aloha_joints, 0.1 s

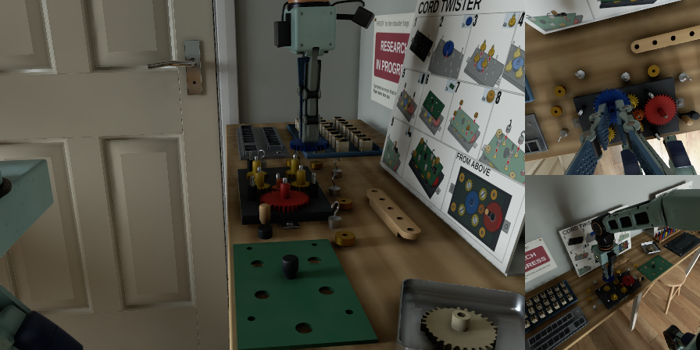R joints -14 25 -1 92 1 62 10, 529 122 104, 1 1 -100, 5 -100 -1, 13. Torso joints 282. Base. Camera 401 -610 261, 7 95 -30, 100 -8 -2
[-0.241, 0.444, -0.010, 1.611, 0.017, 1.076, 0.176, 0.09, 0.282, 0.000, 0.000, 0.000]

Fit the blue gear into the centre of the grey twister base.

[-0.254, 0.362, -0.005, 1.749, 0.009, 1.034, 0.184, 0.00, 0.282, 0.000, 0.000, 0.000]
